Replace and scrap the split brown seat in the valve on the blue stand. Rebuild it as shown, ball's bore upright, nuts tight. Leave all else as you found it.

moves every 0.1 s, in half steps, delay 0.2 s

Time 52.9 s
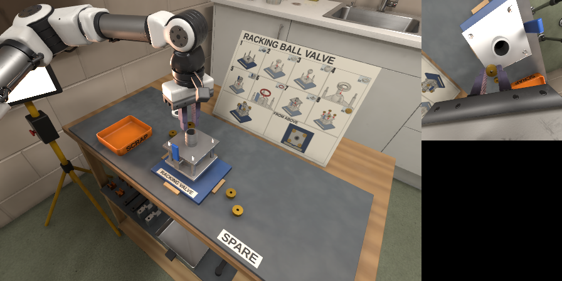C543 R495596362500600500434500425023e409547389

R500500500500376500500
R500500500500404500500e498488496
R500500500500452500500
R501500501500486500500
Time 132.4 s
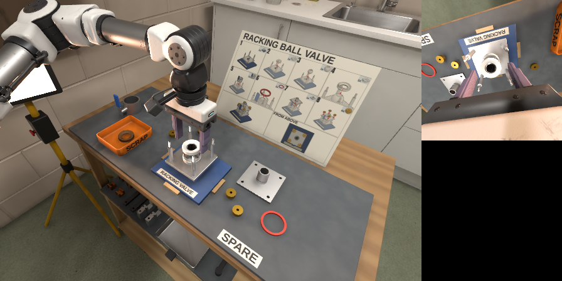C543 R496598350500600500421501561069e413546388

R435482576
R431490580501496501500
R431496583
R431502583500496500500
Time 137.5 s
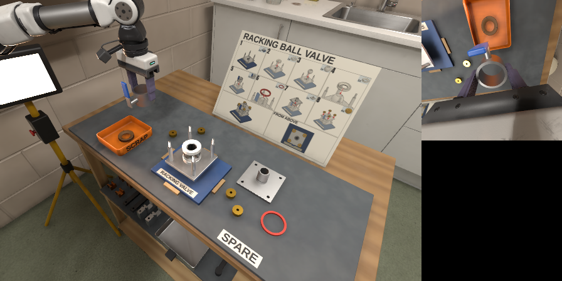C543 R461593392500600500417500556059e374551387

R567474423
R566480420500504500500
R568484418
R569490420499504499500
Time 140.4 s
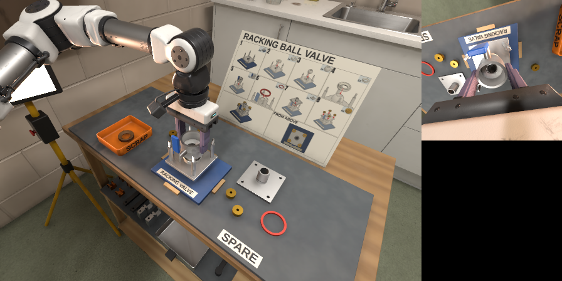C543 R497601349500600500419500559059e415547388

R500508500e499496499
R500508500
R499508499
R500508500
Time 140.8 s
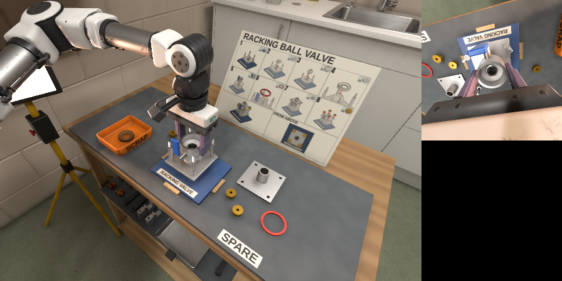C543 R497603349500600500419500559059e415547388

R500508500
R500508500
R500508500
R500508500
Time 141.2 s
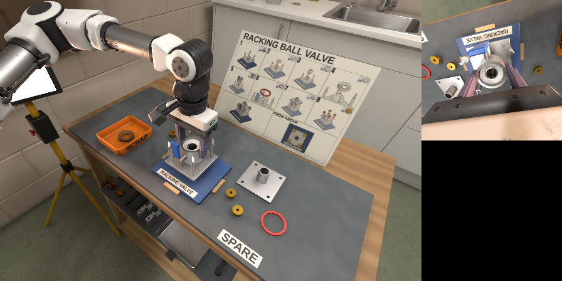C543 R497605349500600500419500559059e415548388

R499508499
R499506499
hold
R500504500
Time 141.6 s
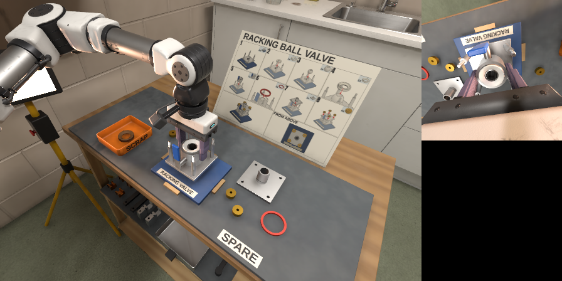C543 R497607349500600500419500559059e415549388

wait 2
R500492500
R500482500
R500482500
hold
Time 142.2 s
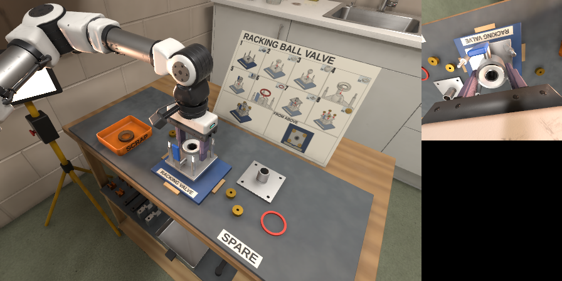C543 R497607349500600499419500559059e415549388

hold
hold
R500498500
R500502500
R500506500
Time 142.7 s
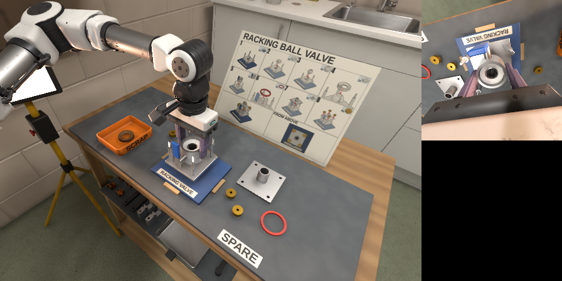C543 R497605349500600500419500559059e415548388

R500508500
R500508500
R500508500
R499506499
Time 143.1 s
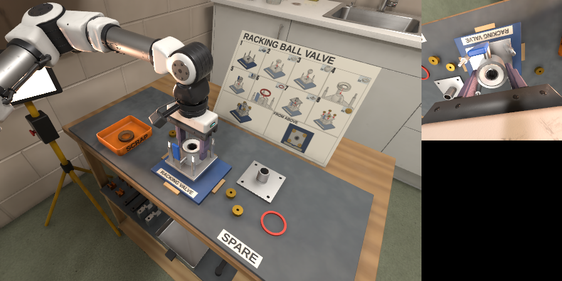C543 R497607349500600500419500559059e415549388

hold
hold
R500492500
R500482500
R500482500
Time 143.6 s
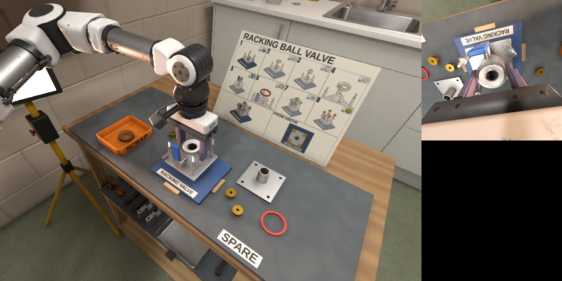C543 R497607349500600499419500559059e415549388

hold
hold
hold
R500498500
R500502500
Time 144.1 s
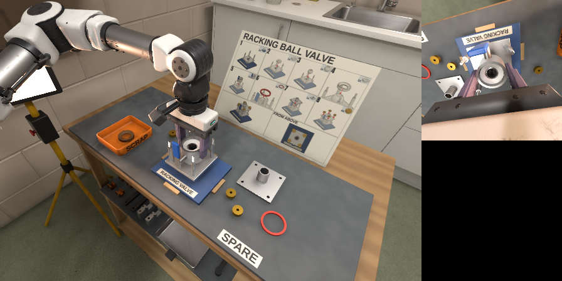C543 R497605349500600500419500559059e415548388

R500506500
R500508500
R500508500
R500508500
R499506501
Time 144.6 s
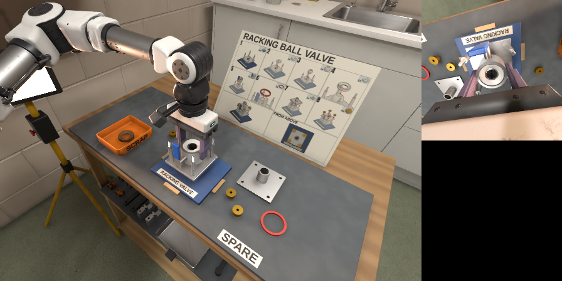C543 R497606349500600500419500559059e415548388

hold
hold
R499492499
R499482499
R500482500
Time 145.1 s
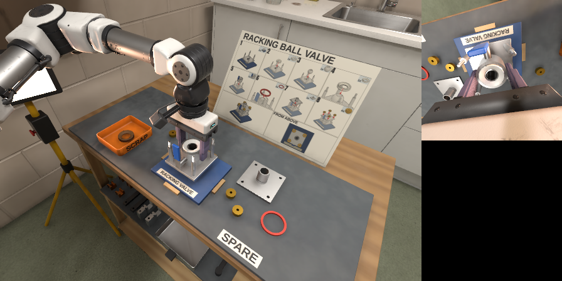C543 R497607349500600499419500559059e415549388

hold
hold
hold
hold
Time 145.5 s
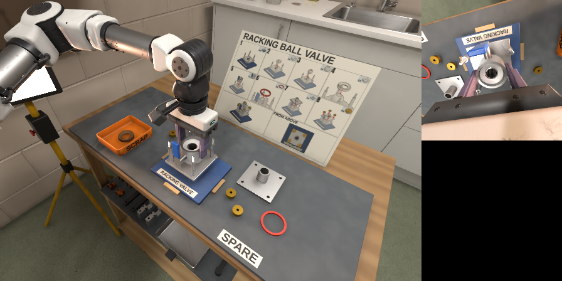C543 R497605349500600500419500559059e415548388

R499500499
R497504497
R497506497
R499506499
R500506500
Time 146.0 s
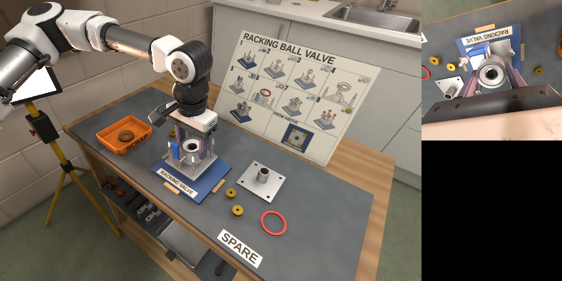C543 R497606349500600500419500559059e415548388

R500506500501500501500
hold
hold
R499502499500500500514
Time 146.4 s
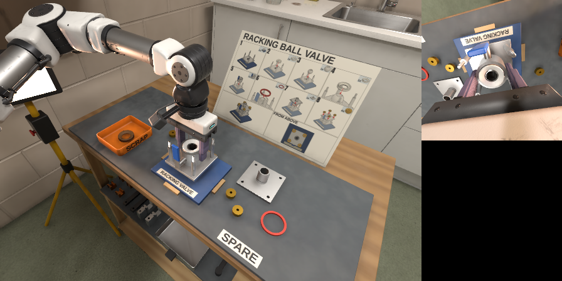C543 R497607349500600500419500559059e415549388

R499502499500500500510
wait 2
R500502500
hold
R500498500
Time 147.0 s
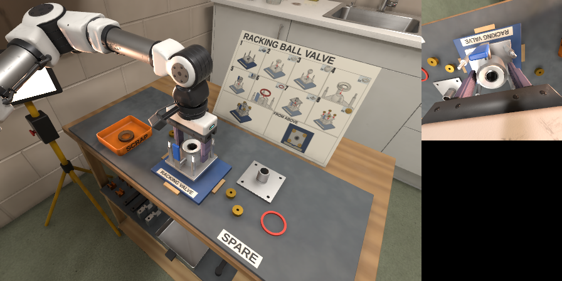C543 R497607349500600500419500559069e415548388

R500482500
R500464500
R504454498
R510452495
R525462482
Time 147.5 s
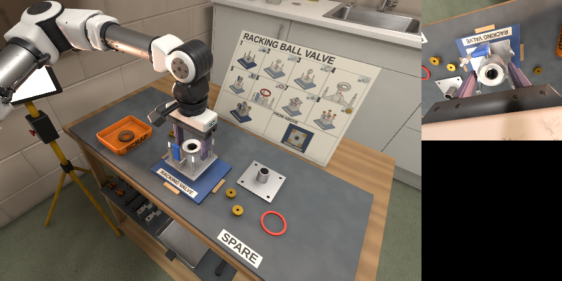C543 R497604349500600500419500559069e415547388

R540474469
R559492454
R574508444
R581522439
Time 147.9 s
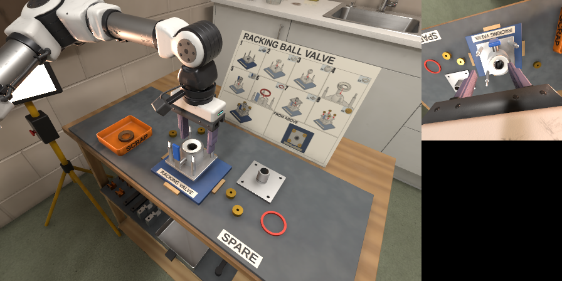C543 R503595344500600500419500559069e425543384

R583530438
R580536438
R580542438500502497500
R580546441
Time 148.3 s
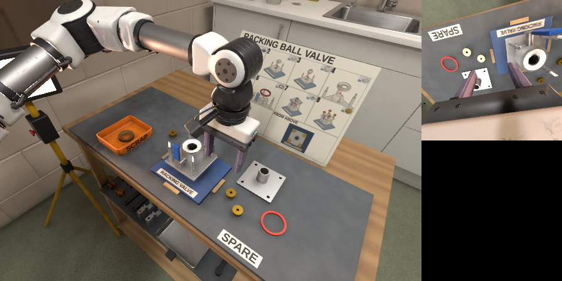C543 R520600331499600500419499559069e444545376

R579548442
R574550444500502500500
R566552449
R550548461
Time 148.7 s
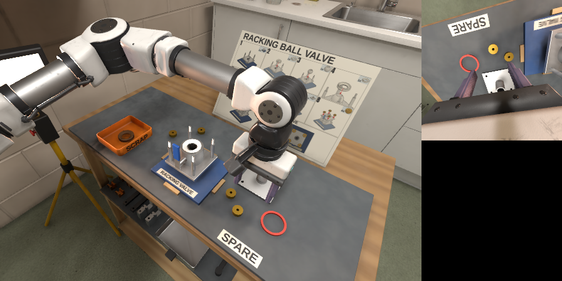C543 R536609318500600500420500560069e461552364

R534540475
R518524489
hold
R500500500
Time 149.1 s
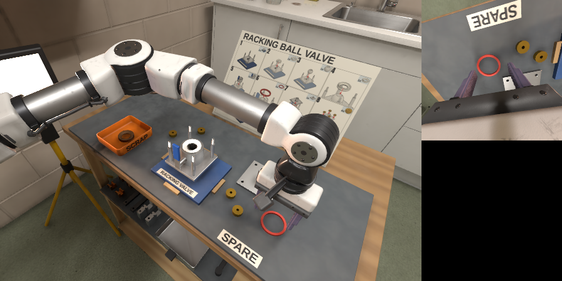C543 R545618311499600500420499561069e468556358

hold
R500502500
R500510500
R500520500
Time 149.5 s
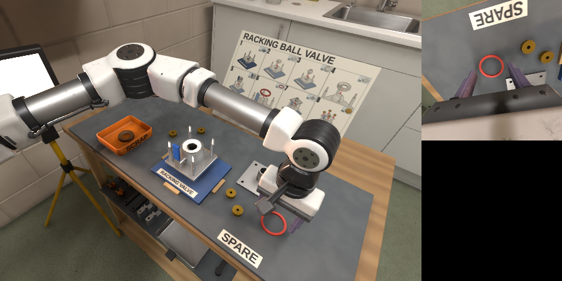C543 R546619311500600500420500561069e469557357

R500524500
R500520500
hold
R501504499
